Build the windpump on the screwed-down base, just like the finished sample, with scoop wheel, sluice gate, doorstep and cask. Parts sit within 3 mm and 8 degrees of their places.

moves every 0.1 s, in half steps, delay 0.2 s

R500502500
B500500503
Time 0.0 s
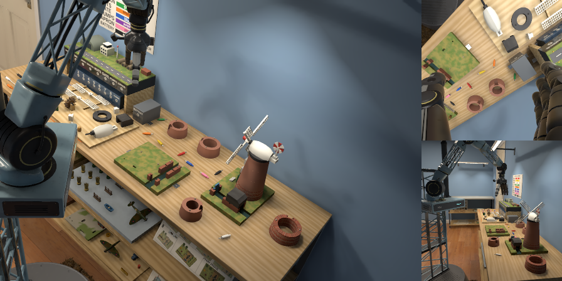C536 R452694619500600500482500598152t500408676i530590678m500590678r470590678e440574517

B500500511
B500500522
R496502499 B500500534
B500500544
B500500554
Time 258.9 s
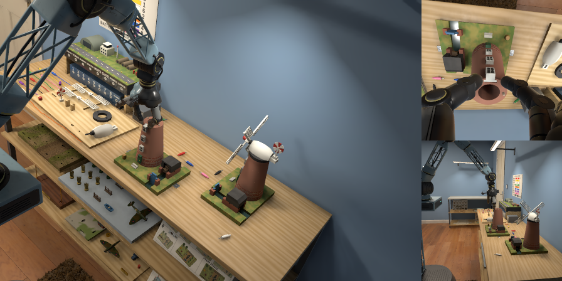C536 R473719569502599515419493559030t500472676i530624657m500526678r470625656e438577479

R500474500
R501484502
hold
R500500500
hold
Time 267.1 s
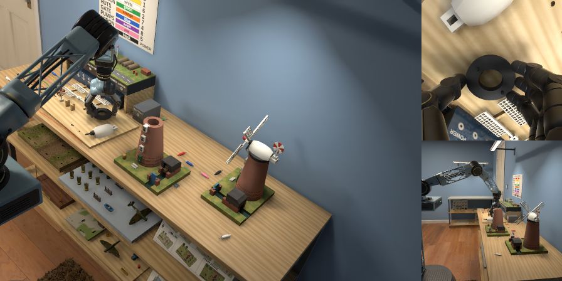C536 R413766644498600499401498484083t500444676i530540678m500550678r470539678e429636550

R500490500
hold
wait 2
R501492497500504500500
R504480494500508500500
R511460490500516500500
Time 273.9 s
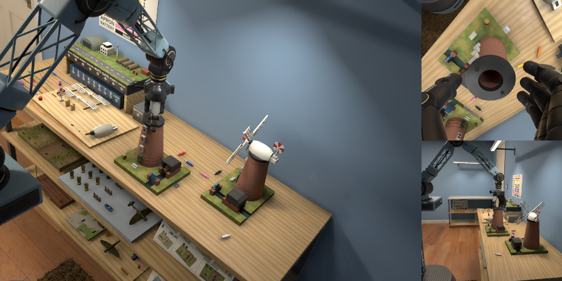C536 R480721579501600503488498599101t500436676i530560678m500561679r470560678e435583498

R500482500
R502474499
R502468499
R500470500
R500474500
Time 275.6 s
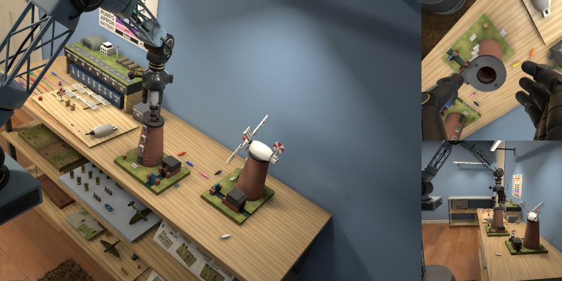C536 R476711581500600502484498599094t500440676i530557678m500557678r470556678e432580494

R399512557501476502500t500499500i500496500m500498500r500496500
R397522557501474502500t500504500
R401536556500474500500t500505500i500498500m500497500r500498500
R405550555500474500500t500501500i500499500m500499500r500499500
R412568552501474502500t500501500
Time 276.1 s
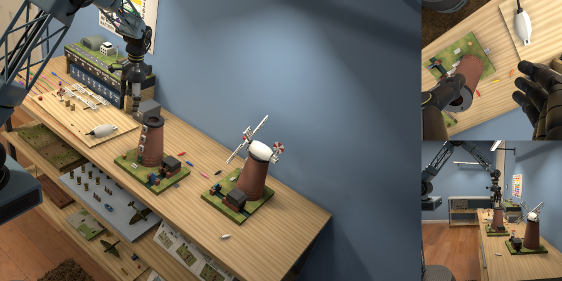C536 R453713594499600503465497594083t500444676i530551678m500551678r470551678e426580502

R423582546503474501500t500501500
R433596538503474501500
R438602534503474501500
R449602529503476501500
R462596524502478499500
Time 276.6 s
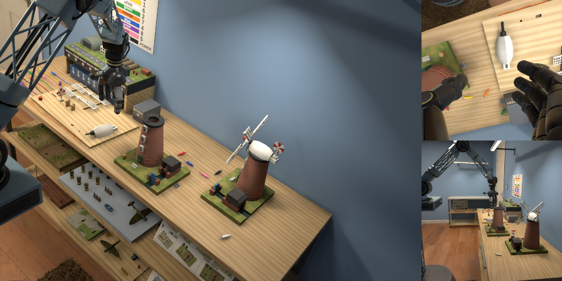C536 R431731607498600502445497583079t500447676i530550678m500549678r470550678e425590517

R474582516502482499500
R481568511502486499500
R489548506
R494530502500496500500
R498516501
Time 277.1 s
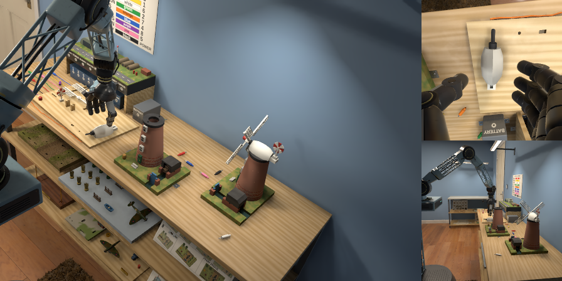C536 R422753612498600502431497572079t500447676i530550678m500549678r470550678e426603530

R500508500
R502504499
hold
hold
hold
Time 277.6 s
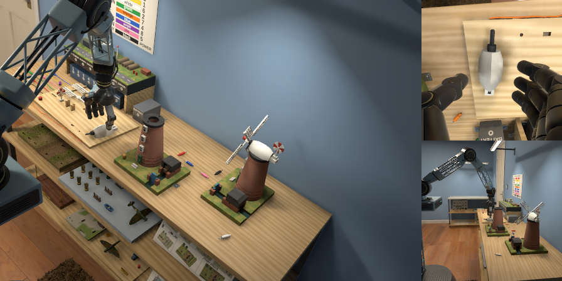C536 R421757613498600502429497571079t500447676i530550678m500549678r470550678e426606533

R500504500
R500510500
R500516500
R500522500
R501528502
R501532502
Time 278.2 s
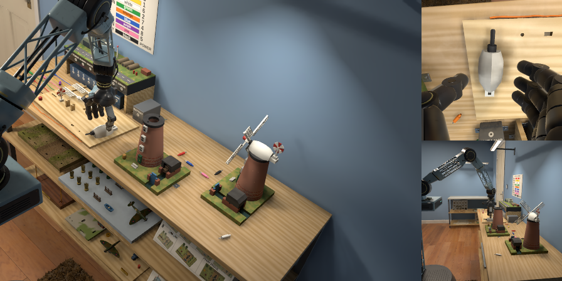C536 R421759613498600502429497571079t500447676i530550678m500549678r470550678e426607533

R503534501
R503534501
R501530502
R501524502
R500518500
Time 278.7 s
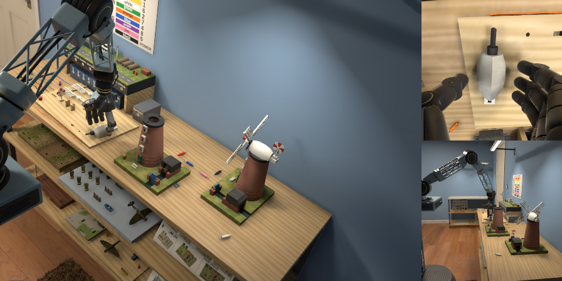C536 R421766613498600502429497571079t500447676i530550678m500549678r470550678e427612537

R500514500
hold
hold
hold
R499502498501500502500t500502500i500498500m500498500r500498500
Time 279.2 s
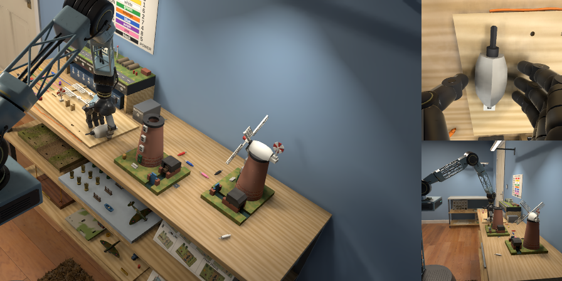C536 R421770613498600502429497571079t500447676i530550678m500549678r470550678e427614539

Rt500505500i500495500m500495500r500495500
Rt500508500i500491500m500491500r500491500
Rt500511500i500489500m500489500r500489500
Rt500512500i500488500m500488500r500488500
Rt500512500i500489500m500495500r500490500
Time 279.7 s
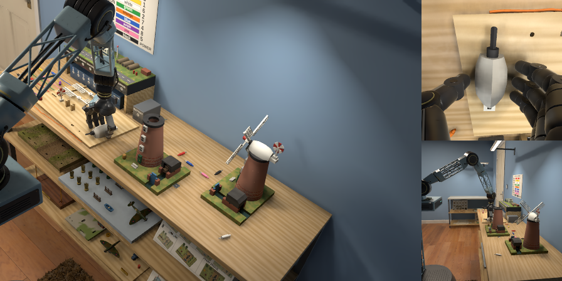C536 R421770613497600502429496571068t500452676i530544678m500544678r470544678e427614538

Rt500505500i500495500m500495500r500495500
Rt500501500i500501500m500499500r500499500
Rt500511497i500496499m500492499r500495499
Rt500521494i500490498m500487498r500490498
Rt500528491i500487497m500484496r500486496
Rt500525492
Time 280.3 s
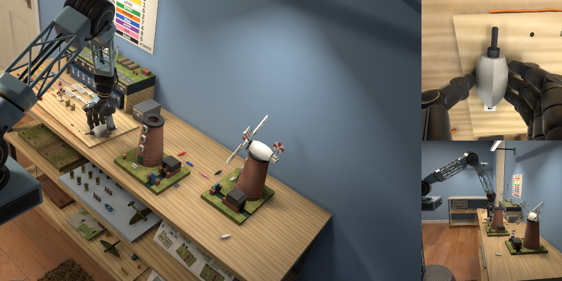C536 R421770613497600502429496571053t500461676i530535678m500537678r470535678e427614538

Ri500488497m500483496r500487497
Rt500523493i500489497m500484496r500488497
Rt500523494
Rt500522494i500490498m500485497
R500498500r500489498
R500494500
R500486500
R500478500t500521494
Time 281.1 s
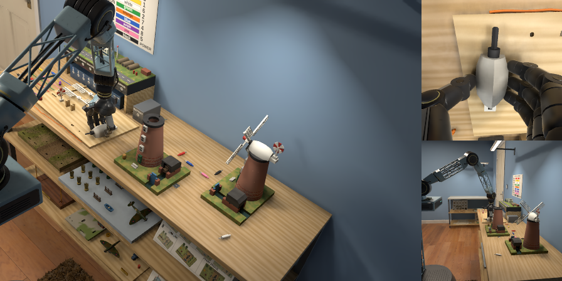C536 R421770613497600502429496571050t500463675i530533678m500536678r470533678e427614538

R500472500i500491498
R502468499
R502474499
R502482499
R500492500
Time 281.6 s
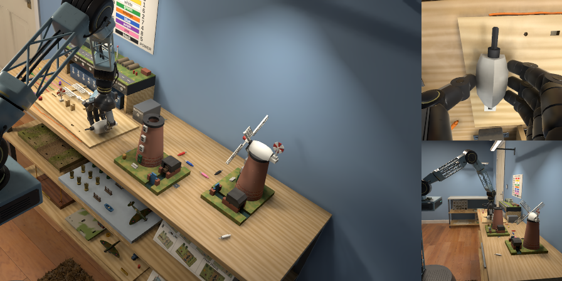C536 R421763613497600503429496571050t500463675i530533678m500536678r470533678e427610536

hold
hold
hold
R502490499
R506476498500498500500
R511454494
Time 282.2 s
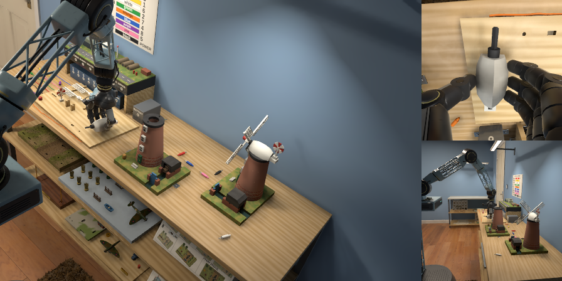C536 R421762613497600502429496571050t500463675i530533678m500536678r470533678e427609534

R515438488500498500500
R526416484500496500500
R534400477500496500500
R546392473500496500500
R553392469501496502500
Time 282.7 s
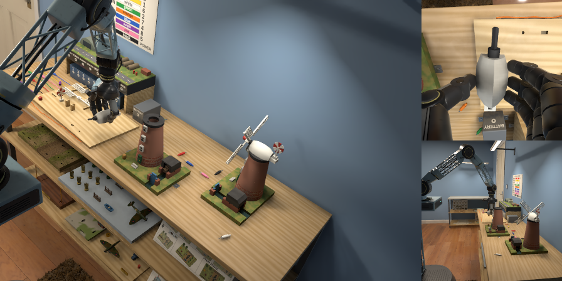C536 R426746611497600503427496569050t500463675i530533678m500536678r470533678e428601527

R560396464501496502500t500520495m500486497
R568402459500496500500
R575416455498496501500
R584432449499496503500e520466425
R595452443499496503500e526474429
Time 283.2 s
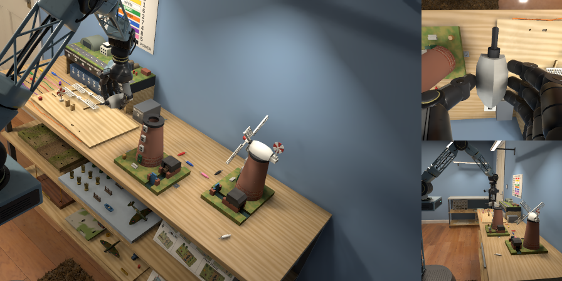C536 R440719602497600504425495566051t500462676i530533678m500536678r470533678e430586508

R602468439500494500500
R602484439
R600496442500496500500
R592504447
R575508455500498500500
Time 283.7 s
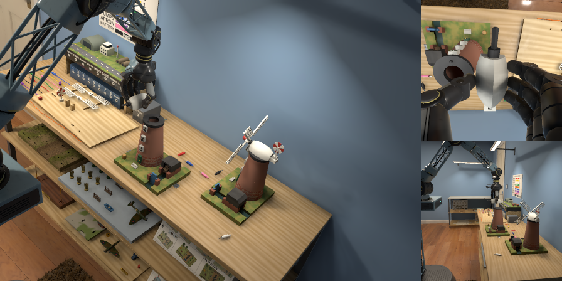C536 R465709587496600504422495563051t500462676i530533678m500536678r470533678e436581492

R551512469500498500500
R533514480
R519514489
R507512495
R500508500
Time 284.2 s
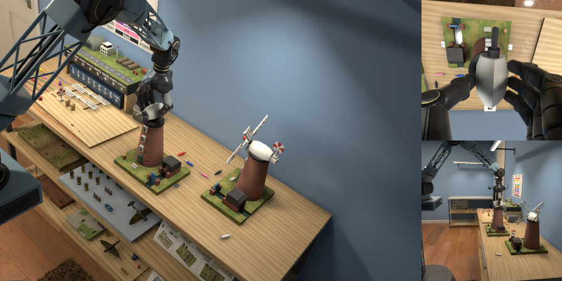C536 R480711578495600504421494561051t500462676i530533678m500536678r470533678e443583486

R498508501
hold
hold
hold
R500502500
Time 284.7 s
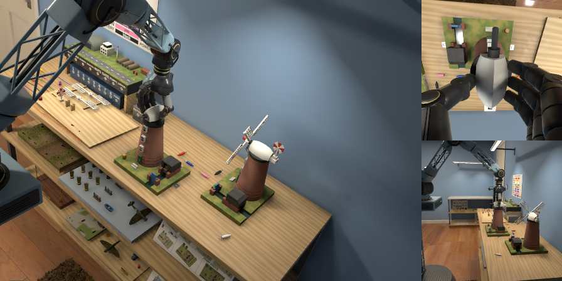C536 R480713578496600504421494561051t500462676i530533678m500536678r470533678e444583486

R498506501
R498510501497500499500
R498512501
R498512501
R500514500
R501512497
R502512499
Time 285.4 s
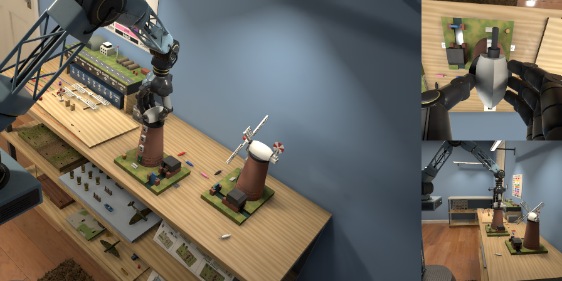C536 R480715578496600503421495562051t500462676i530533678m500536678r470533678e444584488

R501508497
R499508498
R499506498
hold
hold
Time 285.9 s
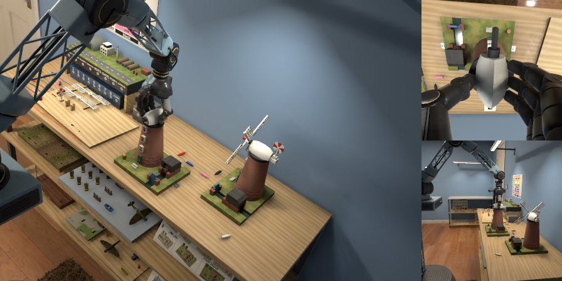C536 R480717578496600503421495561051t500462676i530533678m500536678r470533678e445585488

hold
R500504500t500510498i500496499m500493499r500495499
Rt500501500i500499500m500499500r500499500
Rt500499500i500501500m500501500r500501500
hold
Rt500499500i500501500m500501500r500501500
Ri500501500m500501500r500501500
Rt500495500i500506500m500505500r500506500
Rt500491500i500511500m500509500r500512500
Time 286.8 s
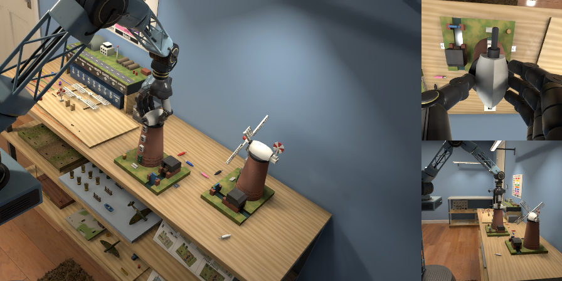C536 R480717578496600503421495562055t500460676i530535678m500538678r470535678e445585488

Rt500489500i500511500m500509500r500512500
Rt500493500m500505500r500508500
Rt500497500r500503500
hold
hold
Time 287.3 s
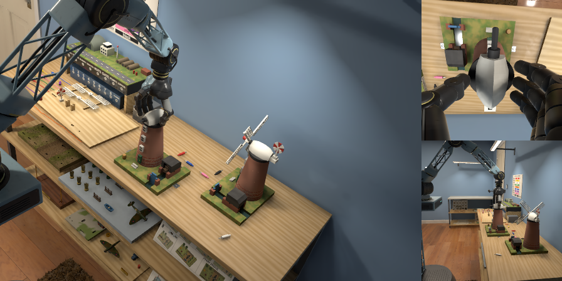C536 R480718578496600503421495561073t500451676i530546678m500547678r470547678e445585488

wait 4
R502500499
R502498499
R500492500
R498482501
R496468501
R493458505
R490456508
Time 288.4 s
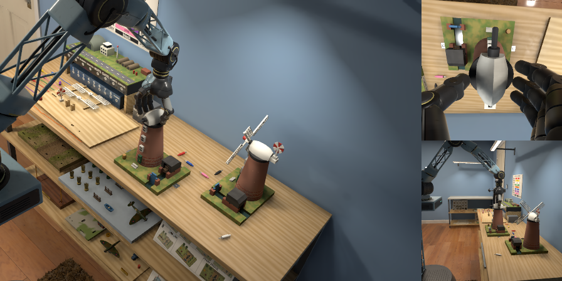C536 R480715578496600503421495562073t500451676i530546678m500547678r470547678e444584488

R489460510
R488470508
R491482505
hold
hold
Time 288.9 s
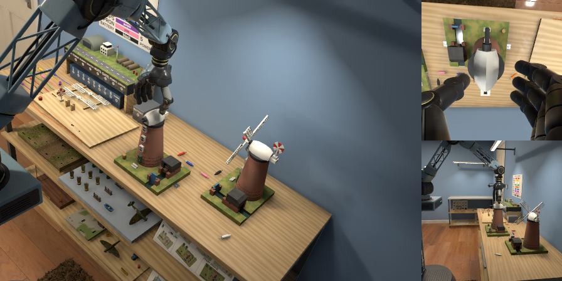C536 R478705580496600503421495561073t500451676i530546678m500547678r470547678e440580486

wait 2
Ri500501500m500501500
Rt500494502i500513502m500507501r500511501
Rt500479504i500535501m500521503r500531501
Rt500465502i500557492m500534501r500552494
Rt500466500i500553486m500534499r500557484
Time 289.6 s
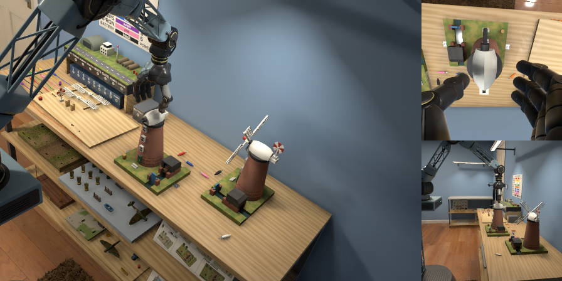C536 R477704580496600503421495562079t500448677i530553679m500550679r470552679e440580486

Rt500473496i500540482m500525497r500543482
Rt500487497i500520488r500522488
Rt500494498i500513491r500512491
Ri500509493r500509493
R501502502t500500499m500498500
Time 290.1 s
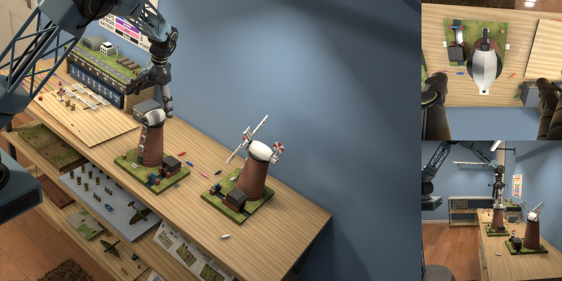C536 R477704580496600503421495561152t500410677i530617663m500591678r470617663e440580486

R495500504t500504500m500494500
R488496508t500508500m500491500
R476490517t500510499m500490499
R466486525t500510499m500490499
R454484533t500509499m500490499
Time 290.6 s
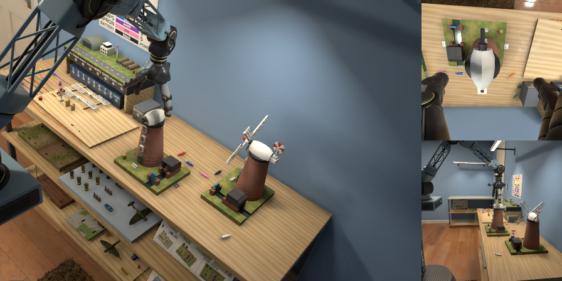C536 R476703581496600503421495562146t500414677i530623658m500583679r470625657e439580486

R446482538t500507500m500490500
R439484543500502500500t500506500m500490500
R436486546t500506500m500489500
R434490548t500507499m500488500
R432492549501500502500t500508499m500488500
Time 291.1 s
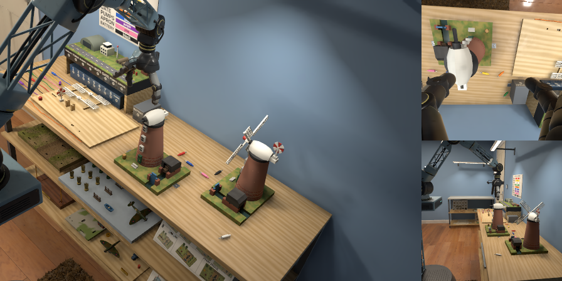C536 R463698590497600503422495562118t500426676i530623658m500567678r470625657e434578490

R432496549t500508499m500488500
R432498549t500508500m500489500
R432500547t500509500m500489500
R434502547503500501500t500509500m500488500
R434502548t500510500m500488500
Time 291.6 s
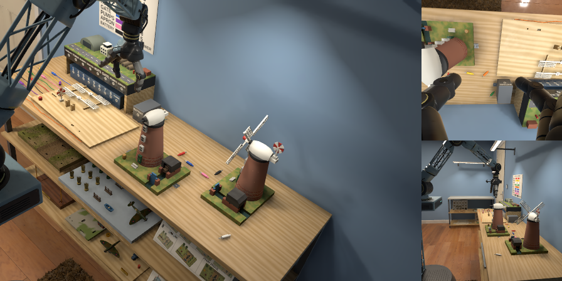C536 R445696603496600503422495562090t500436676i530623658m500550678r470625657e429579497

R434502548t500510500m500488500
R432502549t500510500m500488500e484508527
R432502549t500510500m500488500
R434502547t500511500m500489500
R434504547t500512500m500495500
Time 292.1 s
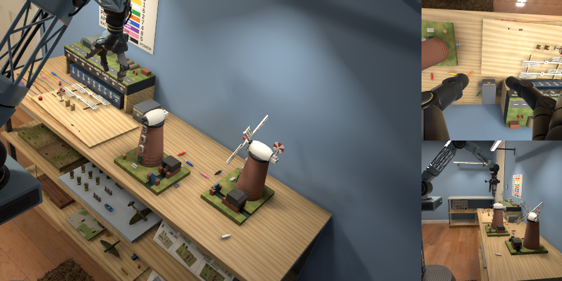C536 R428696615495600504422494562060t500449676i530623658m500532678r470625657e424582506

R434510547501502502500t500512500m500496500
R436516548t500512500
R437522545503500501500t500512500
R437528545t500501500
R439534543t500506498i500499500m500488496r500498502
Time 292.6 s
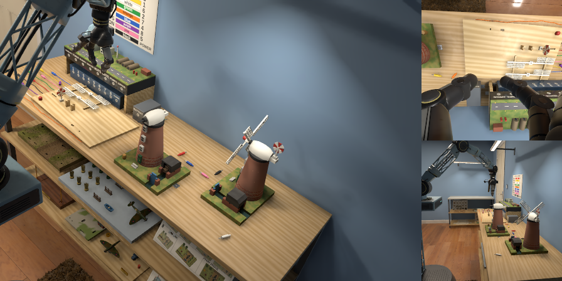C536 R411698627495600504423494563035t500465676i530623658m500524678r470625657e419587516

R441538542t500501500i500501499m500500501r500499500
R441542542t500504501i500502498m500502501
R441542542503500501500t500503501r500501499
R442546541t500504500
R444546541t500503500i500504496r500503497
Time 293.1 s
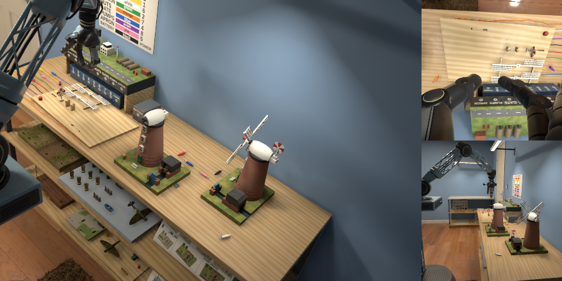C536 R395707638494600504423493563028t500471676i530621660m500522678r470620661e414594528

R446550538503502501500r500504496
R446550538i500504496r500504496
R447552538i500503497
R447554538
R449556537
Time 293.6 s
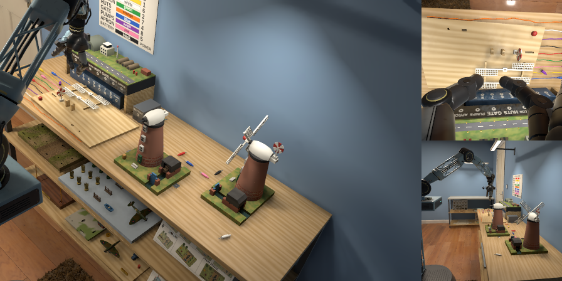C536 R381719649494600505423492564026t500474676i530622660m500523678r470621661e407605540

R451556534
R454560531503500501500i500503497
R457564530
R461568528
R466570525i500503497
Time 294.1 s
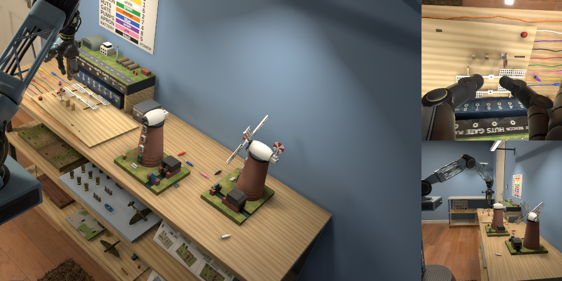C536 R368733658493600505423491564026t500474676i530620661m500523678r470621660e400617551

R471570521
R476564517503502501500i500503497
R481556513i500503497
R486548509i500506494
R491536505
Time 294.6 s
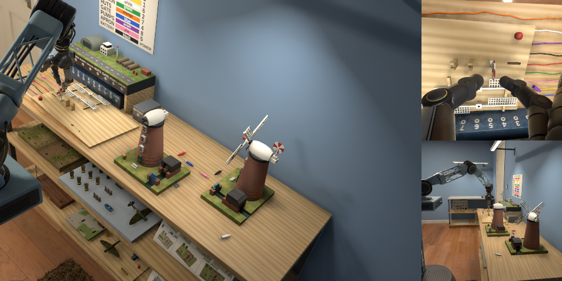C536 R360750663493600506424491564026t500474676i530618663m500523678r470621660e394631559

R495524504
R501512502
R502508499
hold
hold
